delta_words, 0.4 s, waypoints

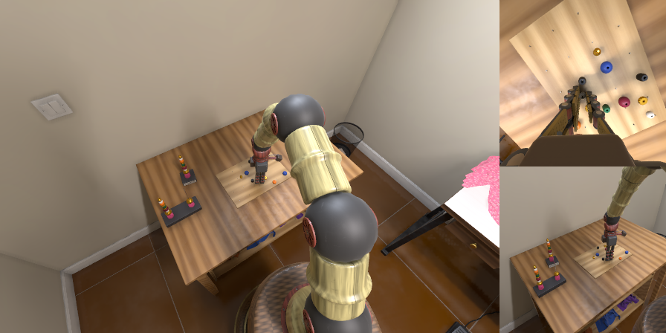R 49 947 601, 0 100 0, -10 0 100, 13. Base. Camera 977, 0 81 58, 100 0 0

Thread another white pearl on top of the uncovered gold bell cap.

R left 13 up 33 near 5 cw 2 close 9 B500500500
